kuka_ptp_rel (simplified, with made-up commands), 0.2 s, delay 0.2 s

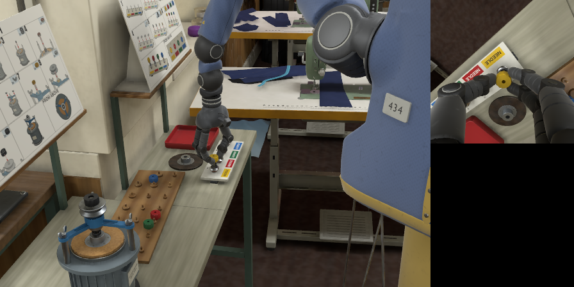R joints 32 128 -103 123 -22 1 86, 43 -779 79, 0 0 -100, 100 -8 0, 17, tips 0 -21 176, 15 19 178, -15 19 178. Torso joints 746. Base. Camera 1063 538 936, -55 -71 -44, -78 63 -4

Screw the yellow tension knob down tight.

PTP_REL {A1 2.19, A2 0.18, A3 -0.20, A4 -0.12, A5 -2.46, A6 0.10, A7 21.04}
GRIP(2.9)
